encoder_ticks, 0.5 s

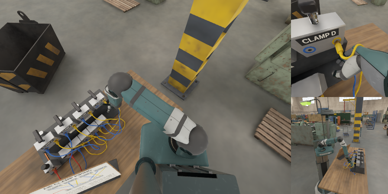R joints -59 67 98 -14 71, 319 509 927, -38 47 -80, 91 6 -40, 28, tips 15 25 124, 21 68 125, 5 68 125. Torso joints 880. Base. Head 3 63. Camera 3 175 1812, 45 2 -89, 5 -100 0
1373,2806,3165,1894,2852,28,15,25,124,21,68,125,5,68,125,880,0,0,2048,2081,2765

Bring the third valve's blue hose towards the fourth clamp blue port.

1375,2808,3154,1907,2845,29,15,24,124,21,69,125,5,68,125,880,0,0,2048,2081,2765
